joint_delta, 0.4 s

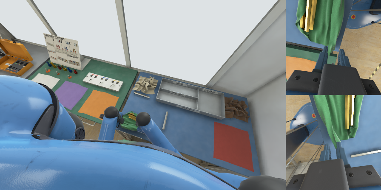R joints -57 -1 110 -2 -107 -31, 273 72 130, 4 0 -100, 100 -4 4, 18. L joints 10 -29 130 1 -98 -101, 262 246 117, 5 0 -100, -100 1 -5, 29. Torso joints 806. Base. Camera 94 20 896, 49 15 -86, 29 -96 0

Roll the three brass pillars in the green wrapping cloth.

R549536511519439575513 L489567510496401624503 B500500500
